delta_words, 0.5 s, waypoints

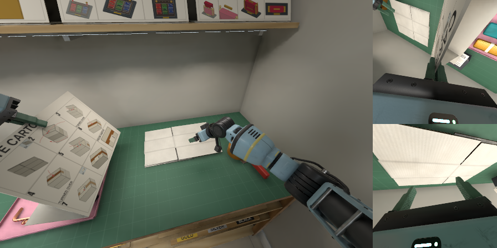R 67 514 541, -41 74 53, -79 0 -61, 100. L -482 283 354, 40 80 45, -86 50 -12, 3. Base. Camera 624, 0 62 78, 100 0 0

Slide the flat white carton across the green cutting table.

R left 4 down 78 away 17 tipaway 0 L up 1 tipaway 0 close 3 B500500500
